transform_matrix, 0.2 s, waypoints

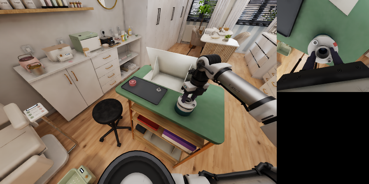R 595 -304 100, 0 0 -100, 16 -99 0, 47. Base. Camera 252 -4 500, 72 -3 -69, -5 -100 0
matrix: 0.987 0.160 -0.003 0.595 0.160 -0.987 -0.004 -0.304 -0.003 0.003 -1.000 0.100; gripper: 0.047
base: 0.000 0.000 0.000

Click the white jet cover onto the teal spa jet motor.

matrix: 0.988 0.153 -0.003 0.595 0.153 -0.988 -0.004 -0.304 -0.004 0.003 -1.000 0.095; gripper: 0.037
